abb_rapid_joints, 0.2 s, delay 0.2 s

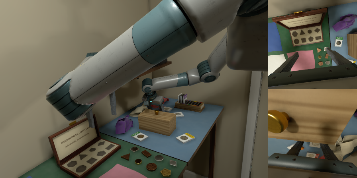R joints 33 23 -46 69 16 -93 -63, 620 -361 31, 2 -43 -90, 100 4 0, 73. L joints 55 25 -65 92 58 -99 58, 614 122 217, 0 0 -100, 0 -100 0, 128. Torso joints 930. Base. Camera 8 659 589, 59 -75 -30, -80 -60 -8
T_ROB_R: MoveAbsJ [33.4,23.4,-46.2,68.5,16.5,-92.5,-62.8], vmax, fine, tool0;
T_ROB_R: g_MoveTo 73.3;
T_ROB_L: MoveAbsJ [54.7,24.5,-64.6,91.8,58.0,-98.6,57.5], vmax, fine, tool0;
T_ROB_L: g_MoveTo 128.0;
Set_torso [930.1];
Set_base [0.0,0.0,0.0];

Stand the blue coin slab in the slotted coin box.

T_ROB_R: MoveAbsJ [35.8,21.1,-46.5,63.7,16.2,-90.9,-63.8], vmax, fine, tool0;
T_ROB_L: MoveAbsJ [54.7,24.5,-64.6,91.8,58.0,-98.6,57.6], vmax, fine, tool0;
Set_base [-0.1,0.0,0.0];
